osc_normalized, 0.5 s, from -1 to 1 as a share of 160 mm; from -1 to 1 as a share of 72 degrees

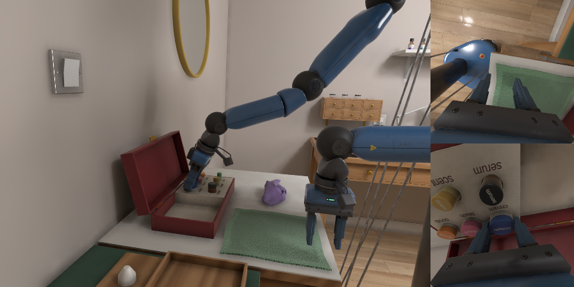R 655 -21 68, 38 0 -93, 0 100 0, 49. L 265 227 62, 0 0 -100, 100 -1 0, 49. Base. Camera 388 846 404, 21 -96 -21, -98 -22 3

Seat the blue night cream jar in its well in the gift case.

[0.000, -0.002, -0.002, -0.001, 0.004, 0.000, -0.37, 0.000, 0.000, 0.000, 0.000, 0.000, 0.000, -0.04, 0.000, 0.000, 0.000]
